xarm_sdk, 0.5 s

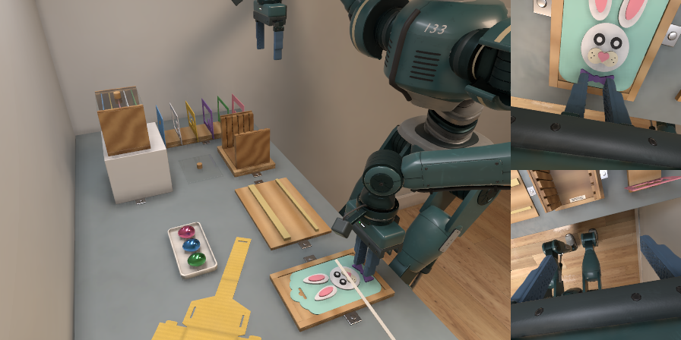R 389 -245 305, 0 0 -100, 0 -100 0, 110. L 425 318 35, 1 0 -100, 0 -100 0, 21. Base. Camera 803 723 575, -30 -79 -53, -93 36 -1
right.set_servo_cartesian([388.6, -244.9, 304.5, 180.0, 0.0, 0.0])
right.set_gripper_position(850)
left.set_servo_cartesian([424.9, 318.0, 34.7, -179.9, -0.4, 0.2])
left.set_gripper_position(163)
base.move(0.0, 0.0, 0.0)

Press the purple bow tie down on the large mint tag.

left.set_servo_cartesian([432.4, 318.4, 94.0, -179.9, -0.4, 0.2])
left.set_gripper_position(631)
